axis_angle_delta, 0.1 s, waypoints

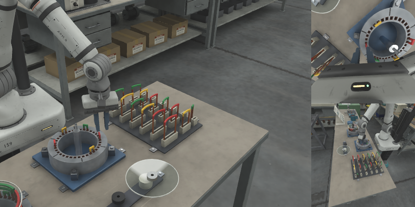R 439 192 970, 0 1 -100, -44 -90 -1, 19. Camera 1246 -345 1675, -60 59 -54, 68 73 3

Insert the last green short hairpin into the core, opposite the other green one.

position: 1.0 4.8 2.6; rotation: 0.00 0.00 -1.00 5.1
